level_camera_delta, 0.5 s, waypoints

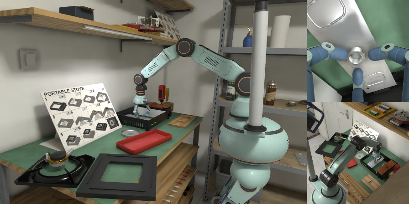R -75 398 1330, 0 100 2, -100 0 -4, 35, tips 0 -26 132, 22 13 133, -22 12 133. Base. Camera 443, 1 22 98, 100 -4 0

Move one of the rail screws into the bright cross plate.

R541450488499564500484t500507500i492496500m507496500
